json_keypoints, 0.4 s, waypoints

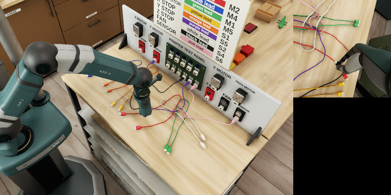R 261 481 58, -56 22 -80, 71 -37 -60, 0, tips 16 37 124, 16 59 126, 7 45 63. Base. Camera 779 20 1009, -45 43 -78, 70 72 -1
{"arm": {"points": [328.4, 455.2, 153.4, 253.5, 484.8, 63.8, 267.7, 477.4, 51.8], "thumb": [15.6, 37.1, 124.2], "index": [15.5, 58.9, 126.3], "middle": [6.8, 44.6, 63.0]}, "base": [0.0, 0.0, 0.000]}

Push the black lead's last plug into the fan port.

{"arm": {"points": [334.9, 470.2, 157.4, 262.8, 477.1, 61.2, 279.6, 480.4, 50.9], "thumb": [16.2, 47.4, 120.9], "index": [17.4, 45.8, 121.9], "middle": [6.8, 44.7, 63.0]}, "base": [0.1, 0.0, 0.000]}
